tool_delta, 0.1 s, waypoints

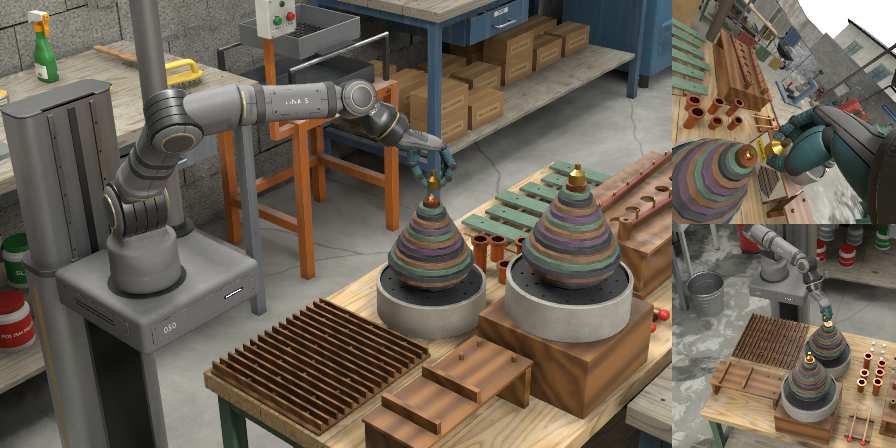R 145 803 1664, 18 98 -1, 98 -18 -1, 18, tips 13 23 104, 21 54 106, 6 54 105. Base. Camera 1089, -2 47 88, 100 4 0

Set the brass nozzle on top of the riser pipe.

R517494511500501499486t503516496i499492498m500493497 B500499500
